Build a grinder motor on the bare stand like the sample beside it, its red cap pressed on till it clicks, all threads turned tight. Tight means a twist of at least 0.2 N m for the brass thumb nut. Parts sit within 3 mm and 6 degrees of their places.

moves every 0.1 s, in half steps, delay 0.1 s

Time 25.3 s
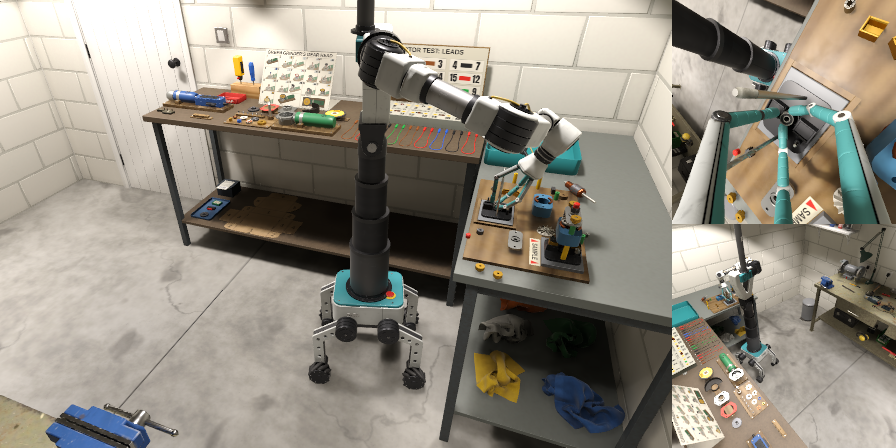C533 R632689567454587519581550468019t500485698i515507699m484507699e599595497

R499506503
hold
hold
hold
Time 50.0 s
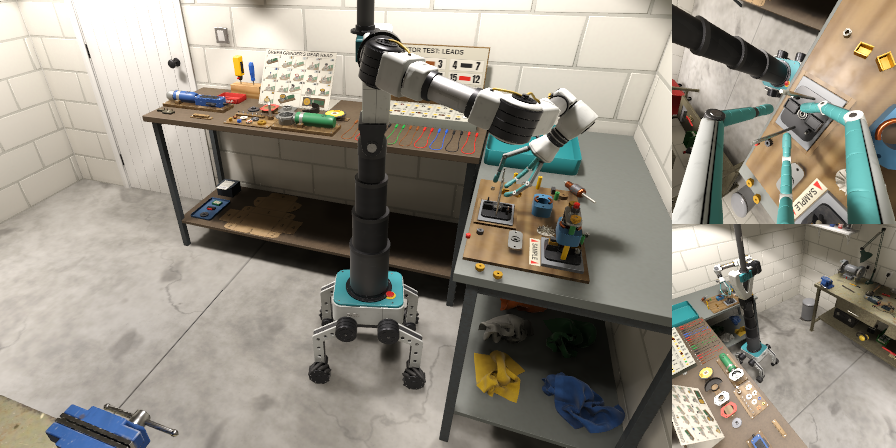C533 R633665567447582521577557471043t500475700i524515700m475517700e600585496

R515384526529442474500i498498500e507456500
R520408535537420469500m501499500e515468512
R522444538539408465500e515490516
R525474539539402465500e520502523
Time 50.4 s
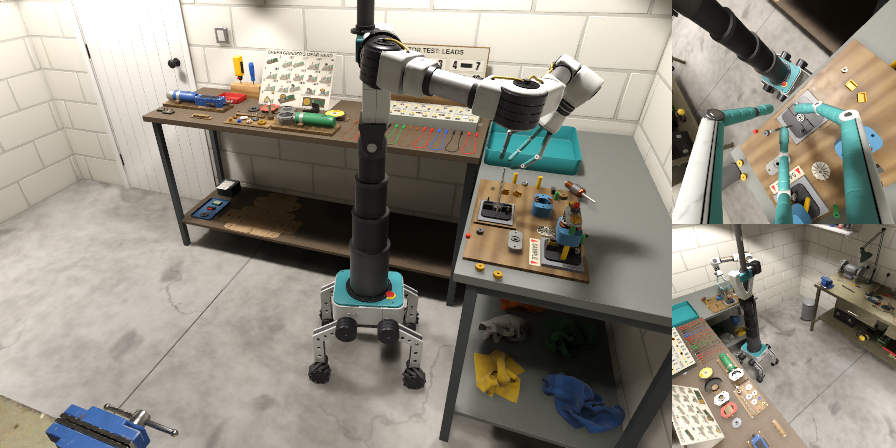C533 R636647571453587518588546508037t500475700i522512700m478513700e602579497

R525490539536400464500
R525496539535398465500
R525496539532398465500
R525496539529396467500
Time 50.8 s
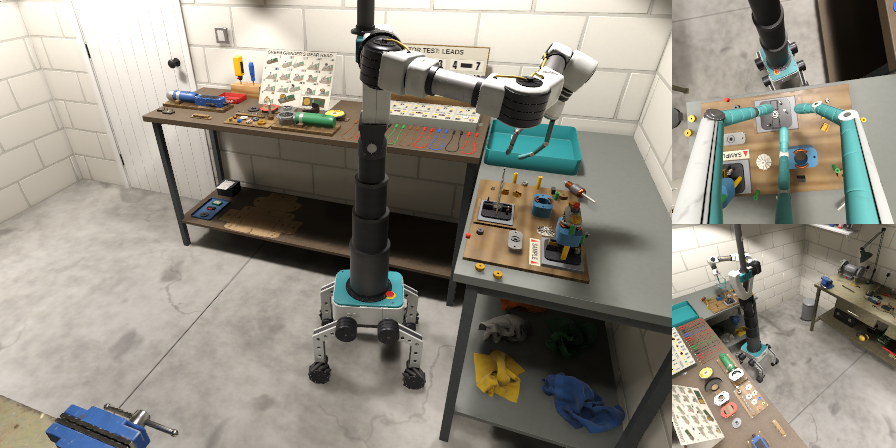C533 R642646577463592513573520565037t500475700i521512700m478513700e605581501

R523496540525394469500e515510523
R525498539522394471500e516506525
R525500539520392472500e517504527
R525518539517392475500e516514528
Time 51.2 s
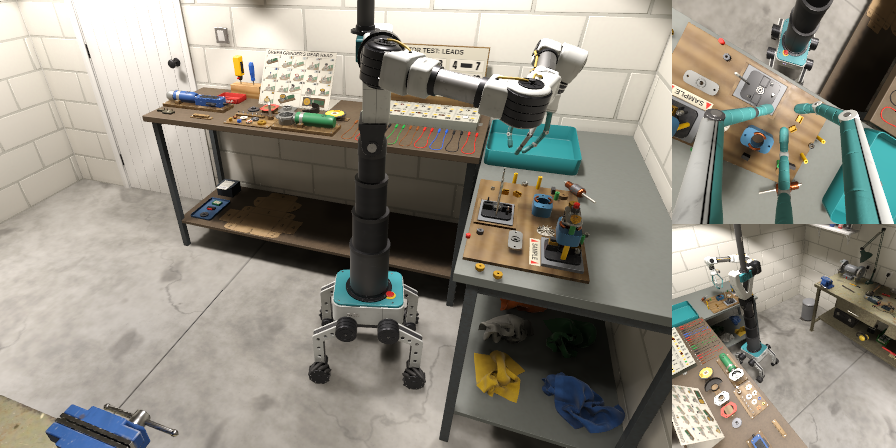C533 R647646582474596508522498597037t500475700i521512700m478513700e609582506

R523546540512390475500e514526529
R522578538511390476500e512538530
R522604538507388478500
R524618537504388481500
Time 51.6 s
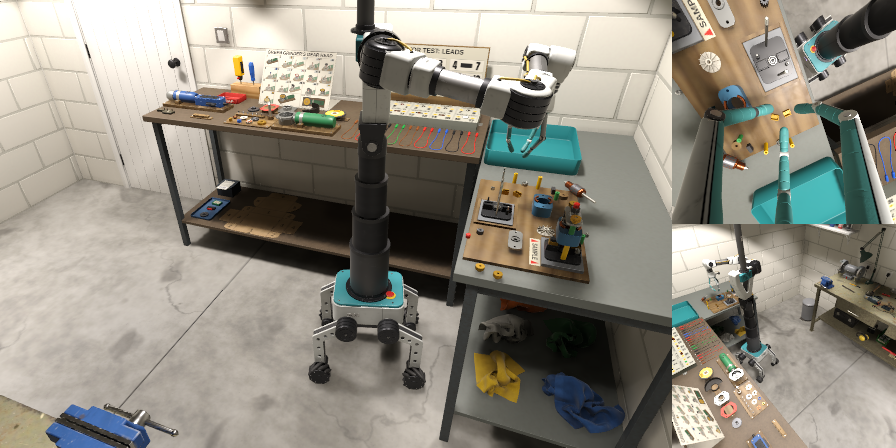C533 R652655588484599502458492590037t500475700i521512700m478513700e612588512

R524624537501388480500
R523624540498388482500
R523624540496388483500e511542546
R520614535493398486500
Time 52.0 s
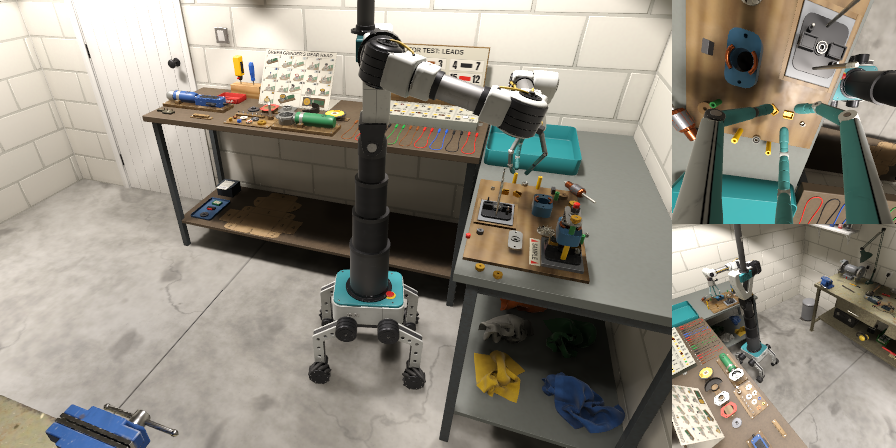C533 R657676594495600496411498546037t500475700i521512700m478513700e613596520

R519592528492416488500
R511562521495442492500
R505530511497468495500
hold
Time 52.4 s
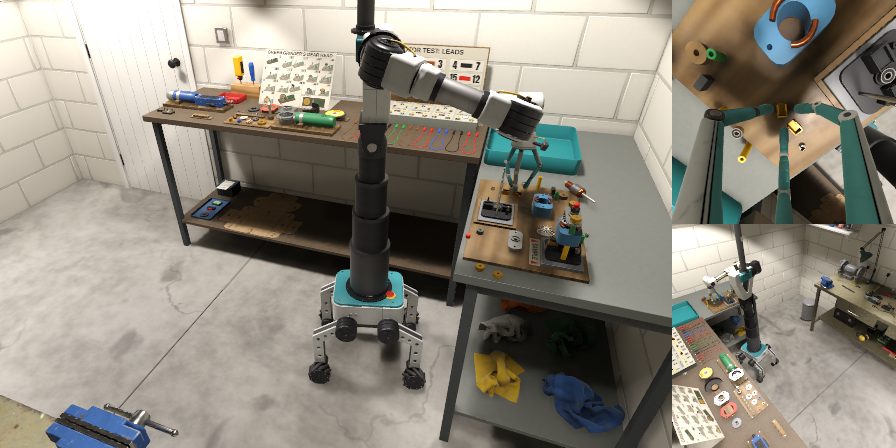C533 R661691599504600492400504500037t500475700i521512700m478513700e615600526

hold
R498498501500500500500
hold
hold
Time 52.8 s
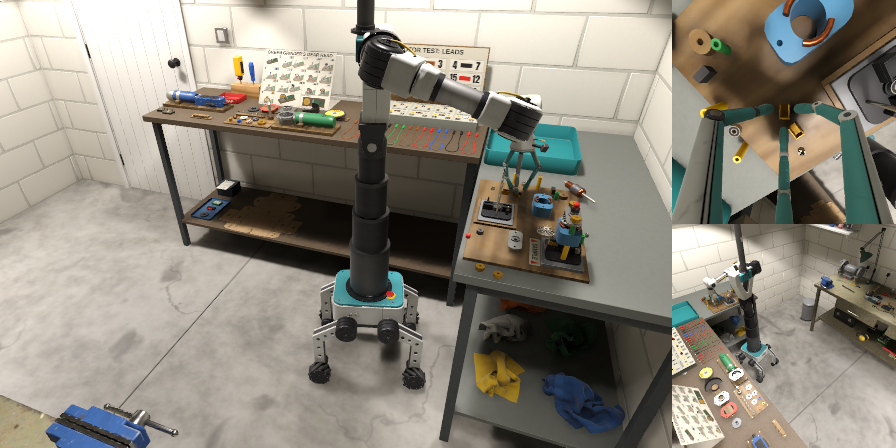C533 R661692599505600492400505497037t500475700i521512700m478513700e615600526

R497512502500502500500t500503500i497498500m502498500
R496522501500504500500t500509500i492496500m507496500
R496524501500504500500i494497500
Rt500505498i494496498m507496498
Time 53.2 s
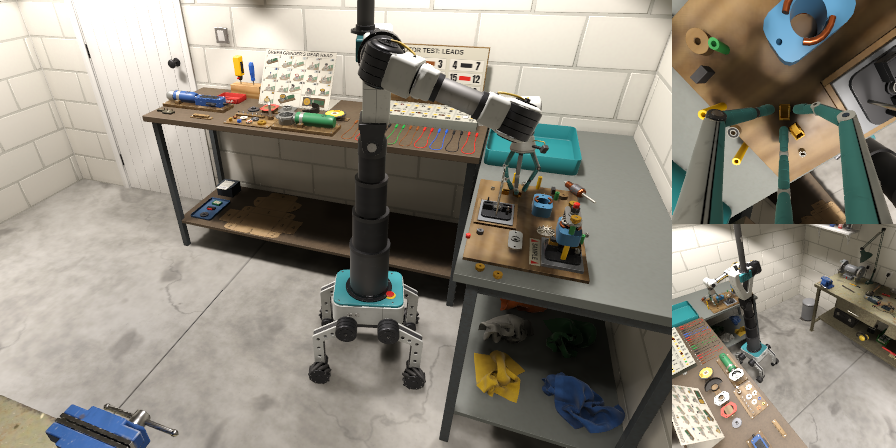C533 R661695598505600492400504498026t500481700i517510700m483510700e614602526

Rt500502500i498499500m501499500
Rt500499500i500499500m504498500
Rt500498501i501500501m502499501
Rt500501500i498499500m501500500
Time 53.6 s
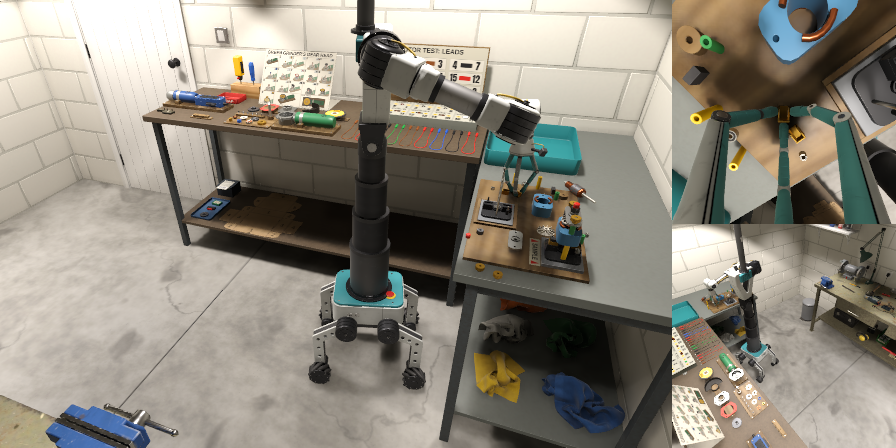C533 R661696598505600492400505499020t500483699i514509700m487507699e614602526

Rt500506499i493496498m504498498
R498494501t500511497i487493495m510494496
R498478501t500512496i486491494m512493495
R499456503
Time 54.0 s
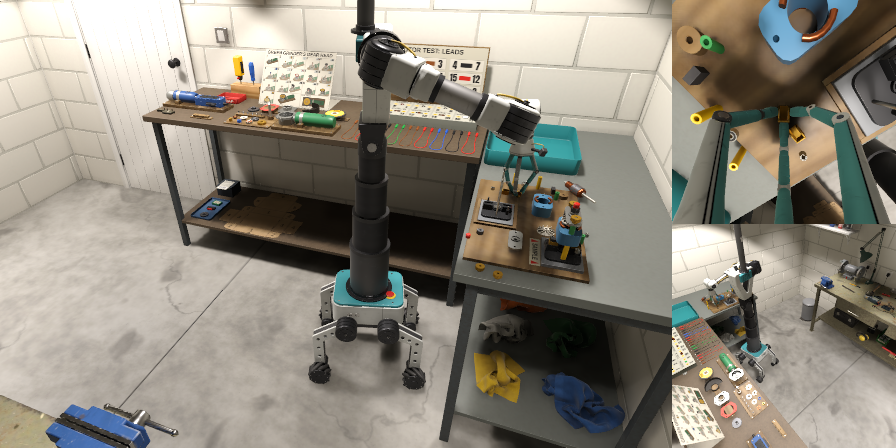C533 R661695598505600492400505499015t500485699i512509699m489506698e614602526

R499426503i488490495
R494404502
R485386491500494500500
R465380480501484502500
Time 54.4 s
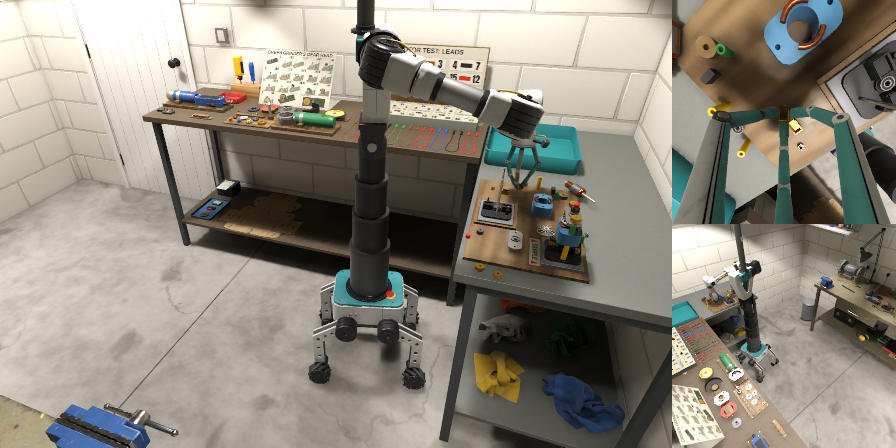C533 R661686598505600492400505499014t500485699i512509699m490506698e615597524

R436378453501468502500
R409378433499454503500i489489495m510495496e458424396
R389378417498444501500
R378386412498440501500
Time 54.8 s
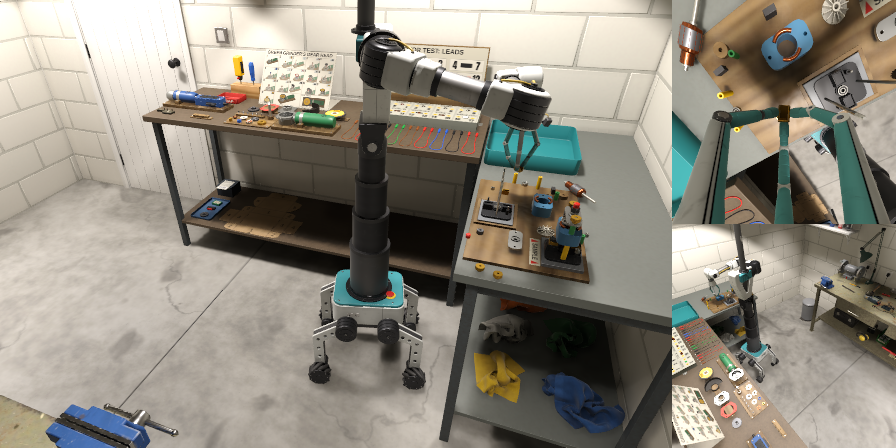C533 R650663590506600494402505480014t500485699i512508699m490506698e609583507

R378416412498438501500
R384458418498442501500
R407520434499452503500
R436570456499468503500
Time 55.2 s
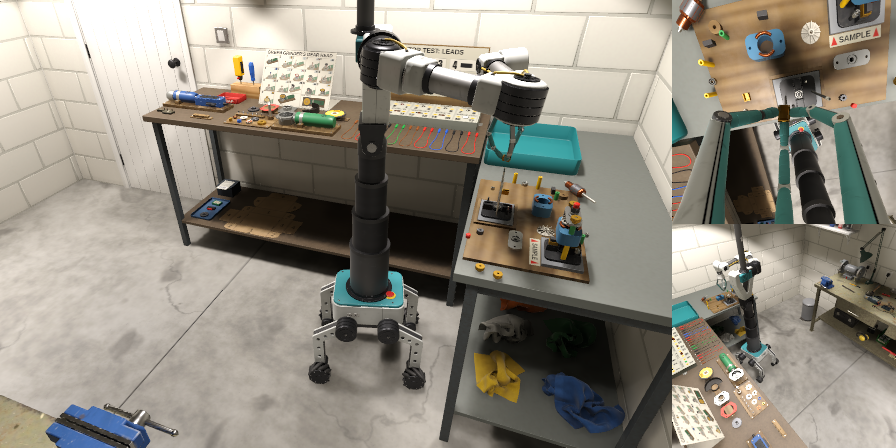C533 R631650575509599496415506447014t500485699i512508699m491506698e595578489

R465604480499482503500
R485616495498492501500
R496618501i489488495m509495497
R497614502
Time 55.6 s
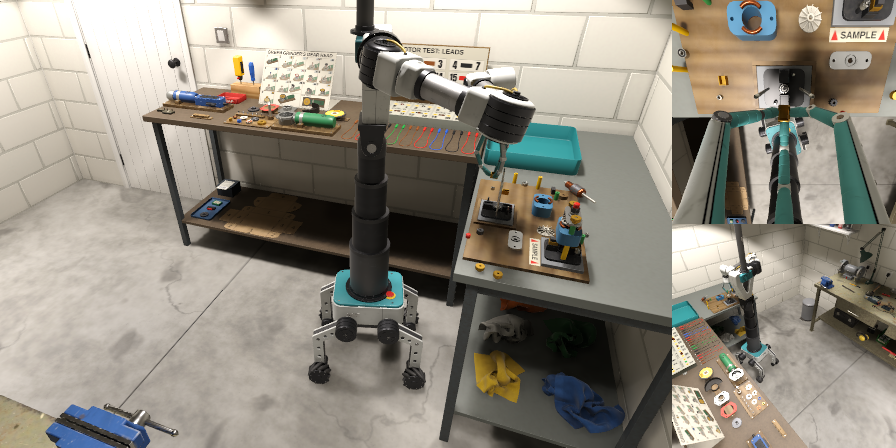C533 R625667570508600497421504438014t500485699i512508699m491506698e591588487

R497596502
R497572502
R499540503
R499518503
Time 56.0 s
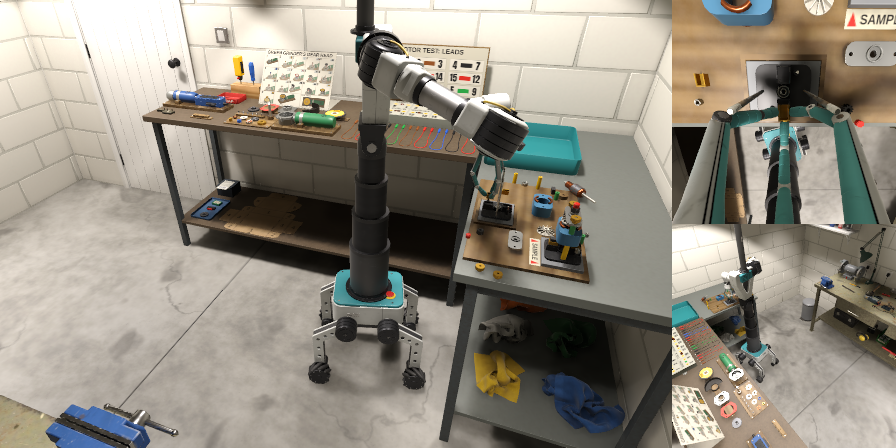C533 R624682570508600496422504438014t500485699i513507699m491506698e590595488

hold
hold
hold
R498500501500502500500
R498502501500504500500
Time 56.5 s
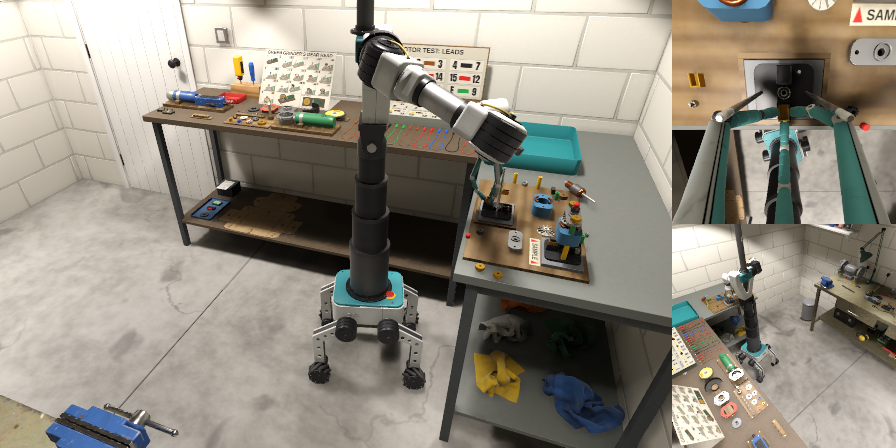C533 R624685570509600496421504438014t500485699i513507699m491506698e589596488

R498508501
R497510502m507495497
R495508503
R492504505
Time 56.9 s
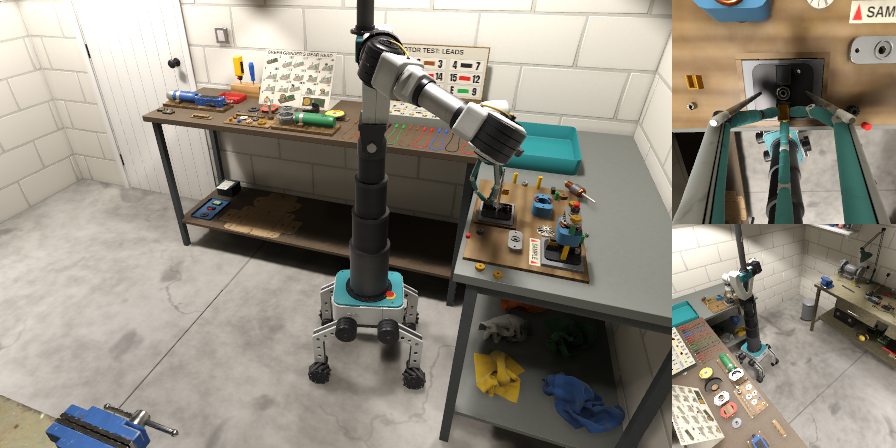C533 R624686570508600496420504440014t500485699i513507699m491506698e589597488

R493502504
R495502503
hold
hold
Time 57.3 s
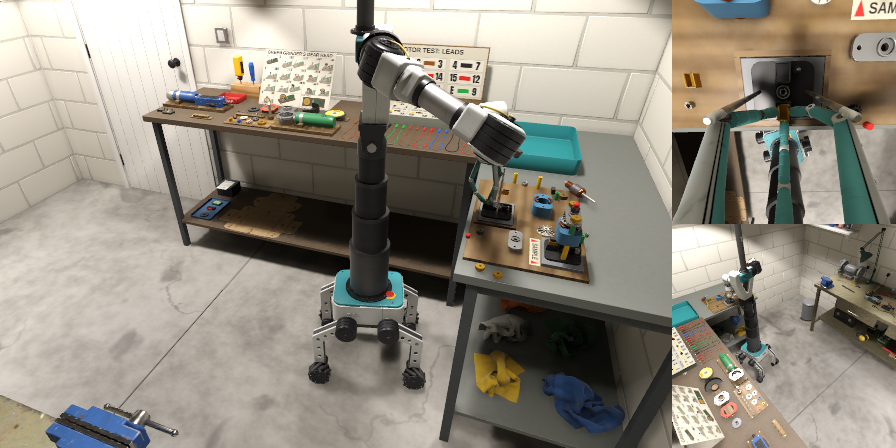C533 R624687571509600496420505440014t500485699i513507699m491506698e589598488

hold
Rt500508497i491492496m505497498
R497496502t500503499i497497499m502499499
Rt500499500i501500500m499500500
R499490503t500499500i501501500m499501500
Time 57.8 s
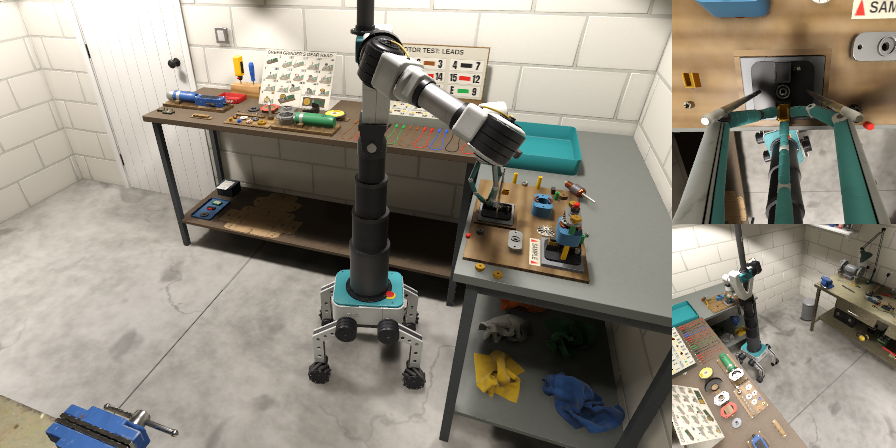C533 R624687571508600496420504440016t500484699i514507699m491506698e589598488

R499476503t500498500i501501500m498501500
R499454503t500498500i502501500m498502500
R499424503t500495500i505503500m493504500e501456487
R498396501t500494500i506504500m491505501e503442486
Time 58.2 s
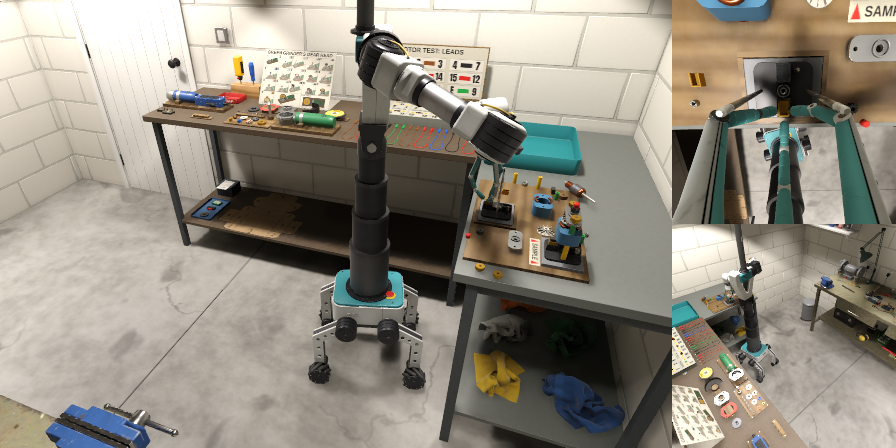C533 R624681571509600496420505440023t500480699i517509700m488508698e589595488

R501378504m492504501e506432487
R504374509m495502501e511428491
R525380534
R549394561500498500500
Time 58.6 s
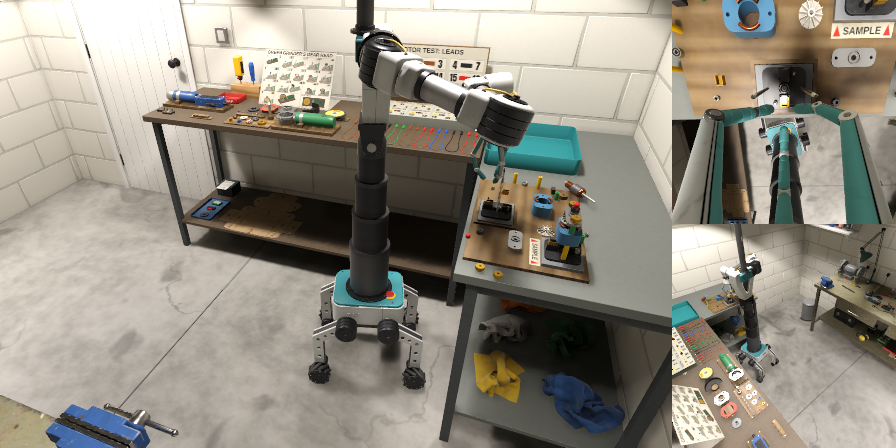C533 R625660572509600497420505440035t500476699i521512700m480512699e592583487

R575438592
R591488610498496501500
R598548620498496501500t500499500
R598590617
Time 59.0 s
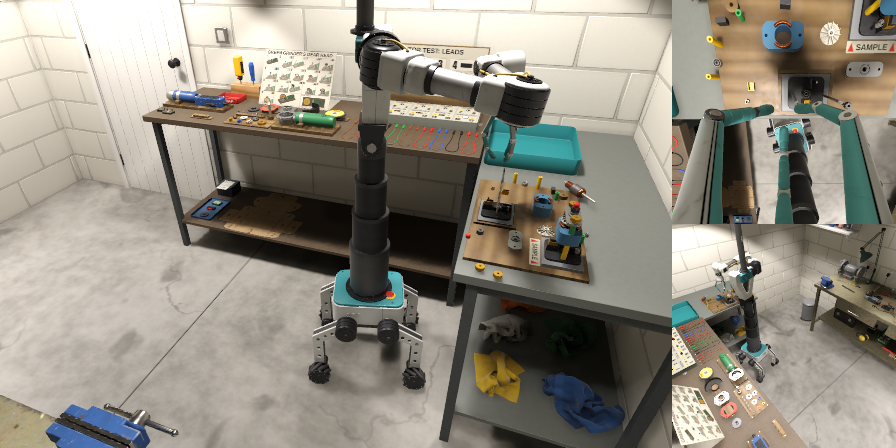C533 R639655589508600496422504438036t500476699i521512700m479512699e608580504

R579616596
R558626570501498497500
R530628538
R511624517
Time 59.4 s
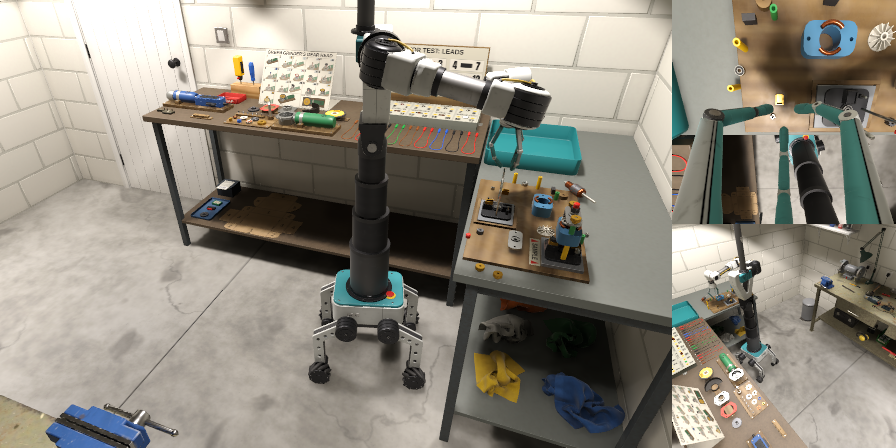C533 R651676603508600496422503437036t500475699i521512700m479512699e615592520

R499606503
R497580499m499501500
R498548501
hold
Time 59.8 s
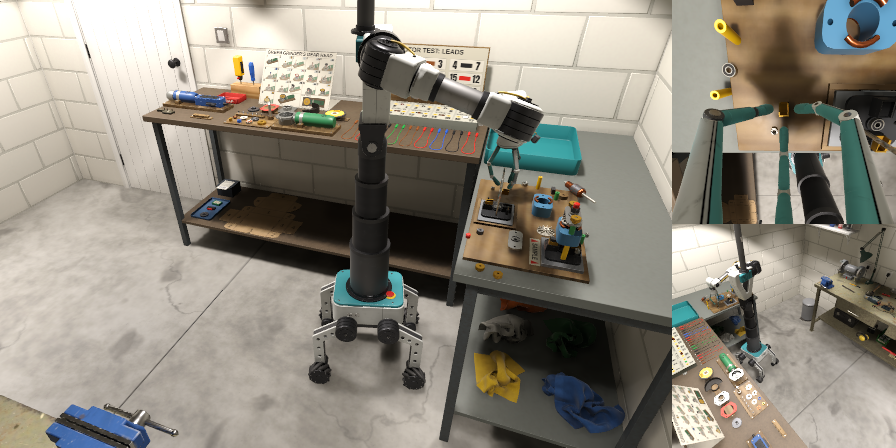C533 R651690603508600496422504437036t500475699i521512700m479512699e613599521

hold
hold
hold
R498512501500506500500t500504500i495497500m504497500
R501524502500510500500t500510500i490494500m509495500
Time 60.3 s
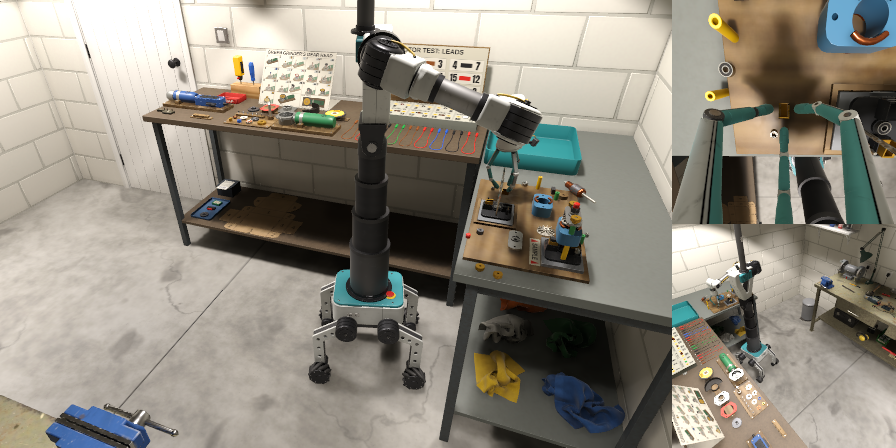C533 R651692603509600496422505438035t500476699i520512700m479512699e613601522

R499524503500510500500t500511500m510494500
Rt500504500i496497500m504498500
R499502503t500499500i500500499m503498500
Rt500503499i494495498m503498499
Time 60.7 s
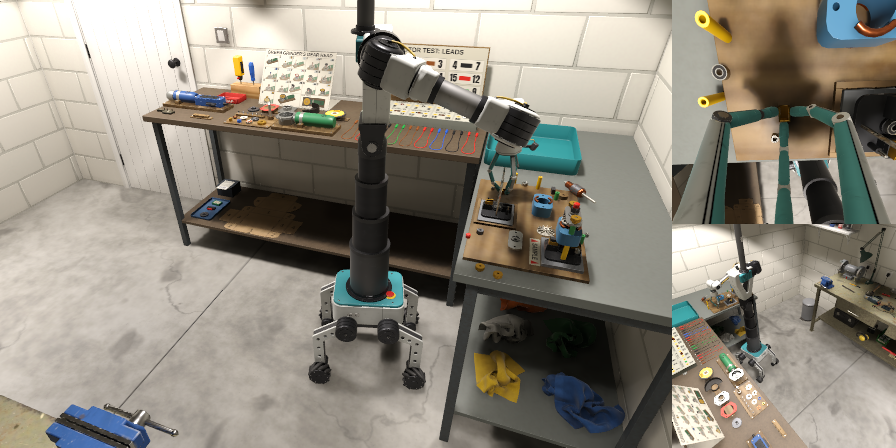C533 R651695603508600496419504441019t500483699i514509700m487507699e612603523

Rt500508498i488493496m509495497
Rt500510497i487492495m510494496
Rt500507498i490493496m507496497
R498494501500504500500
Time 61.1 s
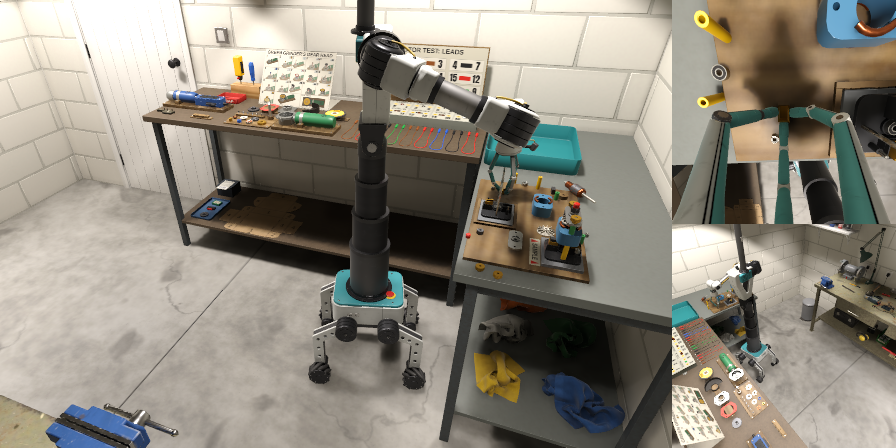C533 R651696603508600496419504441015t500485699i512508699m489506699e612603523

R496478493502518499500i492493497
R495454484504538499500
R491422472507566500500e487476458
R488396463508588502500e485464448
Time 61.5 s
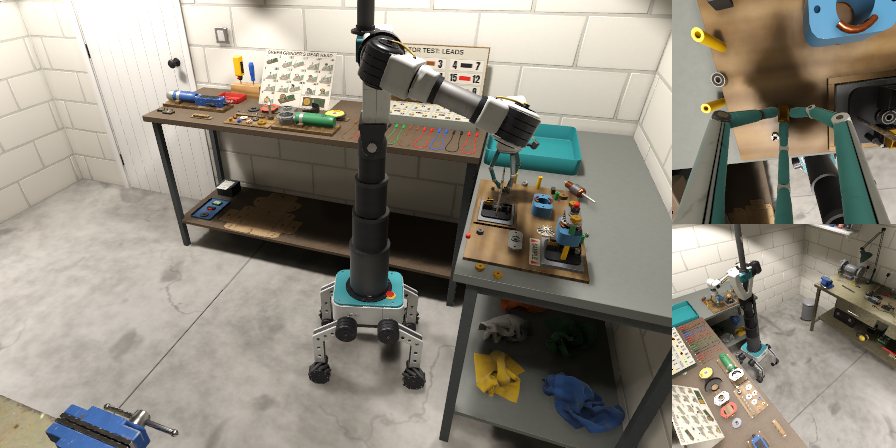C533 R651690601508600497410506457015t500485699i512508699m489506698e611602519

R486380457509604503500
R485374455508608505500
R487374454506610506500t500508498i490491496m508497497
R487376454506610506500t500509497i489490495m510496496
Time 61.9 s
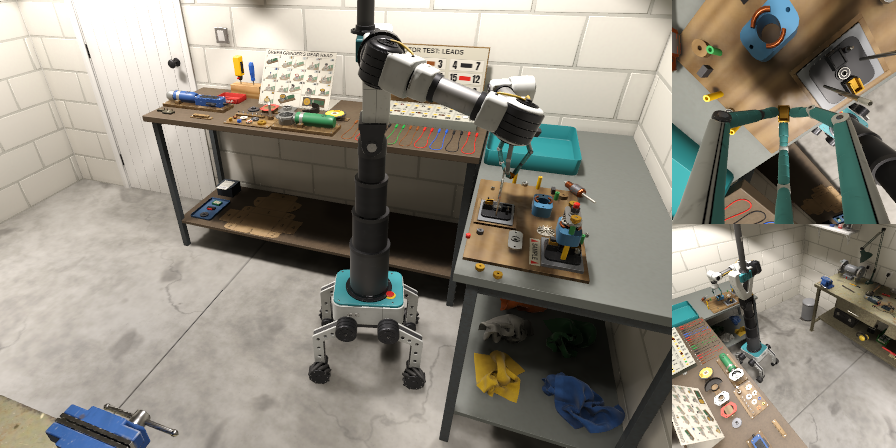C533 R649669593505600498402505518015t500485699i512508699m489506698e608595510

R485396455504610507500t500510497i487490495m511495496
R485420455503610505500i487490494
R485452455502610506500
R485476455502610506500m510496497e472492461
